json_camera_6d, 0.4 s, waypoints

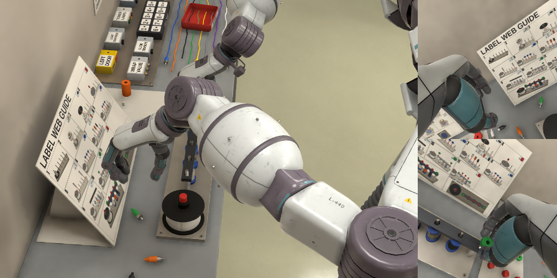R -36 -89 1743, -2 74 67, -100 -7 5, 19, tips 21 37 153, 33 76 154, 9 78 154. L -146 69 1330, -2 74 67, 100 7 -5, 44, tips 21 -26 153, 30 -90 155, 6 -90 154. Base. Camera 2088, 2 -74 -67
{"right": {"position": [-0.036, -0.089, 1.743], "rotation": [-0.088, 0.663, -0.743, -0.996, -0.074, 0.052], "gripper": 0.019, "thumb": [0.021, 0.037, 0.153], "index": [0.033, 0.076, 0.154], "middle": [0.009, 0.078, 0.154]}, "left": {"position": [-0.146, 0.069, 1.330], "rotation": [0.084, -0.664, 0.743, 0.996, 0.071, -0.049], "gripper": 0.044, "thumb": [0.021, -0.026, 0.153], "index": [0.030, -0.090, 0.155], "middle": [0.006, -0.090, 0.154]}, "base": [0.000, 0.000, 0.000]}

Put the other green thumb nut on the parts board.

{"right": {"position": [-0.072, -0.156, 1.793], "rotation": [-0.089, 0.662, -0.744, -0.996, -0.074, 0.053], "gripper": 0.005, "thumb": [0.023, 0.054, 0.148], "index": [0.032, 0.068, 0.152], "middle": [0.008, 0.069, 0.151]}, "left": {"position": [-0.091, 0.059, 1.445], "rotation": [0.085, -0.663, 0.743, 0.996, 0.071, -0.051], "gripper": 0.044, "thumb": [0.021, -0.026, 0.153], "index": [0.030, -0.090, 0.155], "middle": [0.006, -0.090, 0.154]}, "base": [0.000, 0.000, 0.000]}
